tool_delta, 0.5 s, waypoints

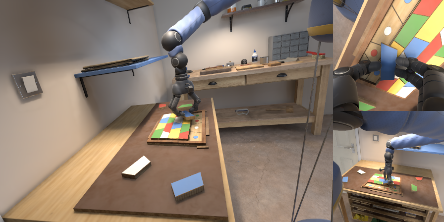R 51 319 838, 0 100 0, -94 0 -33, 31, tips 0 -28 159, 15 26 160, -15 26 160. Base. Camera 388, -5 32 94, 99 16 0

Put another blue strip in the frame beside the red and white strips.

R446457503500499558485t500507497i500494498m500494498 B500500500
